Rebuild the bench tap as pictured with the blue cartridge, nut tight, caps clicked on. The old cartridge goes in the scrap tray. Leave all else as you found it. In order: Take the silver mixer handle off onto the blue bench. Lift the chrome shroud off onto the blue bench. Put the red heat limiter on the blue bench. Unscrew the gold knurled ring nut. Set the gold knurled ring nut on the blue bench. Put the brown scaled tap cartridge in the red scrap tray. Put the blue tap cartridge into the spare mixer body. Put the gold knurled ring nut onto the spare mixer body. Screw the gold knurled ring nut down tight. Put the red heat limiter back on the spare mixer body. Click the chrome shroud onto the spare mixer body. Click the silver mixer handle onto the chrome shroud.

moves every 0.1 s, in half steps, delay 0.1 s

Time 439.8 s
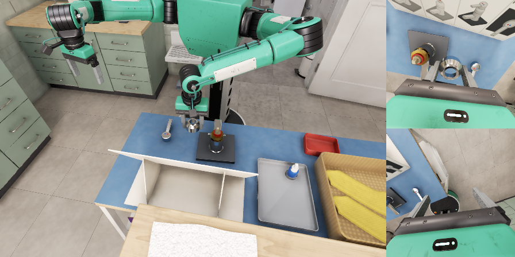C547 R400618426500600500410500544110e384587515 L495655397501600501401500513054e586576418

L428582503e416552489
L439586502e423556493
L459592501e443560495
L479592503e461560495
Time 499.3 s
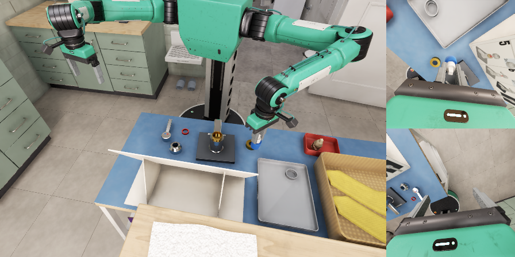C547 R400618426500600500410500544110e384587515 L555654381500600500414500449022e634589432

L439482529500538500500e458478478
L439482529500536500500e458484478
L437482529500536500500
L438484528501536501500
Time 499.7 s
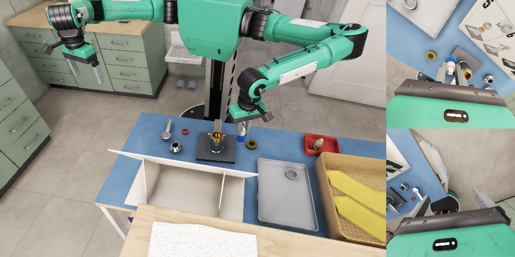C547 R400618426500600500410500544110e384586515 L542651388500600500403500474022e627585428

L439486529501536501500
L439490529500536500500
L442494529500534500500e452492482
L452500524500524500500e455492484
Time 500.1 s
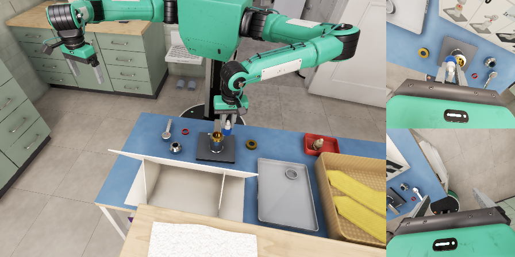C547 R400618426500600500410500544110e384587515 L529649393500600500400500501022e618584424

L466506518500516500500
L479510511
L492510506499504501500
L497506503
